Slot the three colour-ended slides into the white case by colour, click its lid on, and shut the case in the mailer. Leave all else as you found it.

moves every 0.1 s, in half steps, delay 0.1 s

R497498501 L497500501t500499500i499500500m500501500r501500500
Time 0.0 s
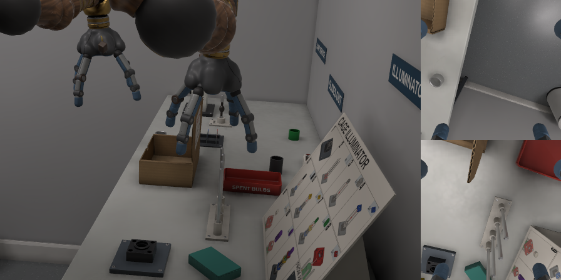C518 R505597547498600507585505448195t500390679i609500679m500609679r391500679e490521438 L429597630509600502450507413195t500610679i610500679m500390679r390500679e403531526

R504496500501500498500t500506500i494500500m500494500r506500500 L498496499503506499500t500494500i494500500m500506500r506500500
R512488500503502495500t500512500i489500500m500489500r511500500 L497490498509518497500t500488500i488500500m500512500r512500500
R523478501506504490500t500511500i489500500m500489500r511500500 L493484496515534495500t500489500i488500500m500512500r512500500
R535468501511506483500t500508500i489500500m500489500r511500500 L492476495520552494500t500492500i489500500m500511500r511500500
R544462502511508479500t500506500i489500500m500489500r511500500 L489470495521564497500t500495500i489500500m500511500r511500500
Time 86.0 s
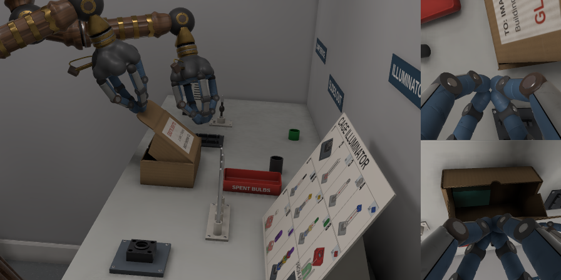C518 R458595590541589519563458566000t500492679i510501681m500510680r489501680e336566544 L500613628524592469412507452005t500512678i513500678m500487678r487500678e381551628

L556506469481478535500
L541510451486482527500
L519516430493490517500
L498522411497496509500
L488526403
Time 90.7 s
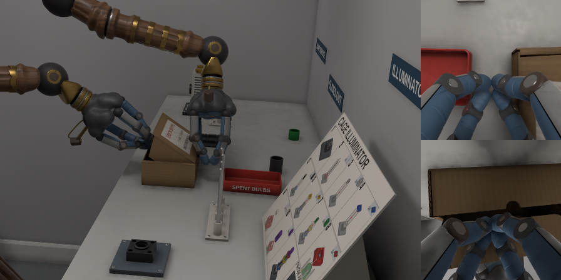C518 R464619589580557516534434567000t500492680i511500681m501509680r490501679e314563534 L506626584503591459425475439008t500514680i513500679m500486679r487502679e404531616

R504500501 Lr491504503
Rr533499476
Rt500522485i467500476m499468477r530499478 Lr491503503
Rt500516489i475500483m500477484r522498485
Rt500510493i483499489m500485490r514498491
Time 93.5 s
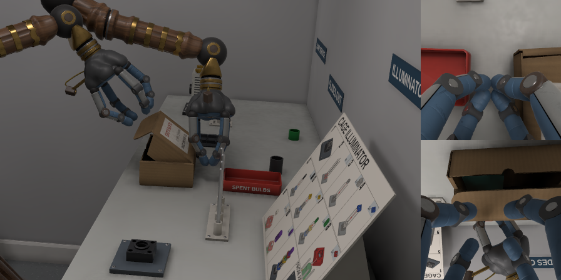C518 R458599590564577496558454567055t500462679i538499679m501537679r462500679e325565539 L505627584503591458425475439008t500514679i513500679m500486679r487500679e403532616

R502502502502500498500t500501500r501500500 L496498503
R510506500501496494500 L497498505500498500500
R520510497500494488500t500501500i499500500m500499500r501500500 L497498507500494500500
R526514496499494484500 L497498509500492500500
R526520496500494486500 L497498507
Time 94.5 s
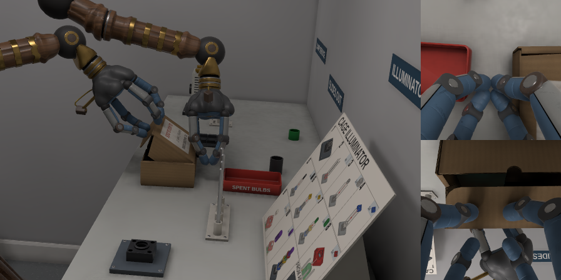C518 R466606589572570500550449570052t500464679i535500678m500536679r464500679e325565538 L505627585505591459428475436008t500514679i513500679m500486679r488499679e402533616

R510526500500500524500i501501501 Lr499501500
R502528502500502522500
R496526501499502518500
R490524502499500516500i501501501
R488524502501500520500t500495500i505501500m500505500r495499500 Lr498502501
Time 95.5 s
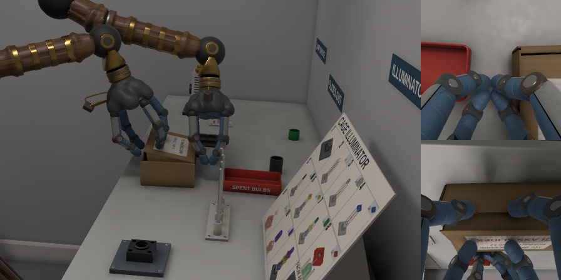C518 R465621589538592500566473570064t500459679i543500679m499542679r457501679e343566548 L505627585504591459428475436008t500514679i513500679m500486679r488500679e402533616

R496522501499500508500 Lr498501501
R496518501501500506500r500499501
R496512501
Rr501500501
Rm502499500
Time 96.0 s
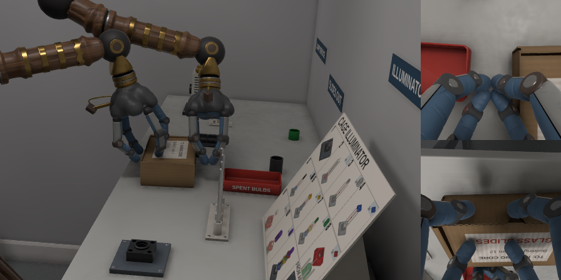C518 R465625589531595500568477570064t500458679i542500678m499542679r456500678e346565549 L505627585505591459427475436008t500514679i513500679m500486679r487500679e401533616

Rr502499501
Lr498501500
Rr503499501
Rm502498500
R496506501m502498501r503499501 L498496502
R496498501m502498501 L500486502
R494482501r503499501 L503472504500498498500
R491458497500498502500m502498500r503499500 L506456509502500498500r500500501
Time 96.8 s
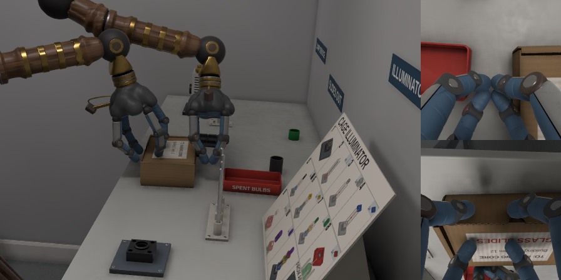C518 R465624589531595500568478570064t500458679i542500678m500542680r457500680e346565549 L505626585505591459428475436008t500514679i513500679m500486679r486501679e401533615

R482440489498496498500m499500499r501500499 L502446524505502495500t500504500i505500500m500496500r497499500
R464436475497494492500r499501499 L493442546510504488500t500510500i510500500m500491500r491499500e470514487
R445436462496490488500 L482446566516506483500t500514500i515500500m500485500r486500500
R434436454494488487500 L476448577517508481500t500516500i518500500m500482500r483500500
R429436451494488487500e424494453 L477448585519508479500t500517500i518500500m500482500r482500500
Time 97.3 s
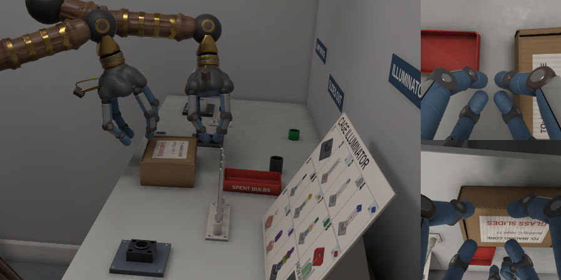C518 R458610584535594500563476574063t500458679i542500678m500541679r459500679e338566545 L505612594512593465424486436025t500523679i521500679m500479679r478500679e393537612

R431440450494488487500e423490450 L478452589521508478500m500487500
R440448457494490489500 L478452589521508478500
R458464468496492490500 L478452589521508478500
R475478484497496494500 L477454587521508478500
R487490494 L477456585521508480500e456534541
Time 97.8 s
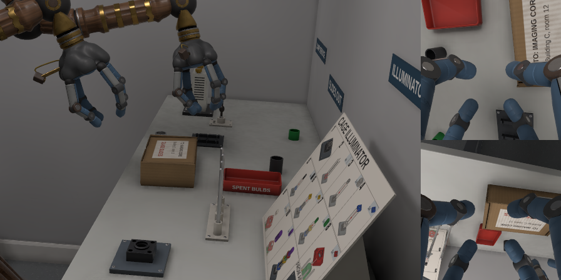C518 R442595572546589501552473581063t500458679i542500678m500541679r458500679e318563533 L500598618529594481420514442060t500540679i539500679m500460679r461500679e377549620

R496496501 L479460574518506483500e464528538
L485470555512504488500e475520532
L491484534507502493500e487512520
L496494515503502495500e495504507
L497498505
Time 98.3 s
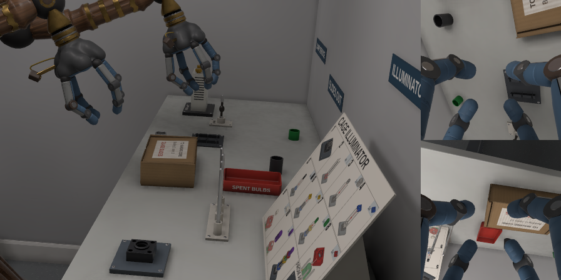C518 R441594571546589500552473581063t500458679i542500678m500541679r458500679e317563532 L496589635542590492420532449060t500540679i539500679m500460679r460500679e368556630

hold
hold
hold
hold
L498500502
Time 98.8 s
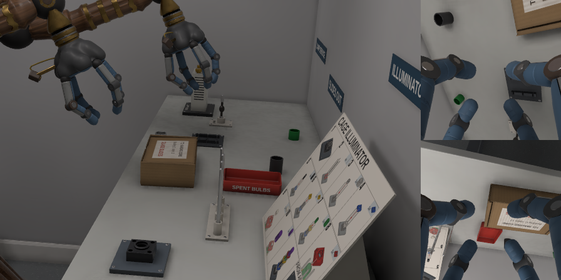C518 R441594571546589500552473581063t500458679i542500678m500541679r458500679e317563532 L496589635543590492420533450060t500540679i539500679m500460679r460500679e367557630

hold
hold
hold
hold
hold
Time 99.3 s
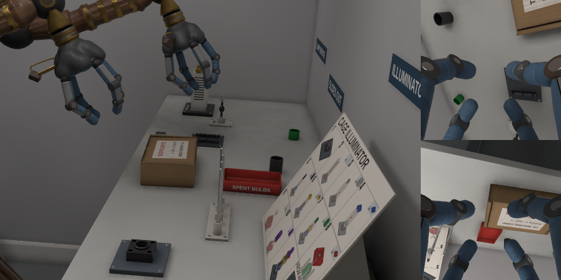C518 R441594571546589500552473581063t500458679i542500678m500541679r458500679e317563532 L496589635543590492420533450060t500540679i539500679m500460679r460500679e367557630

done
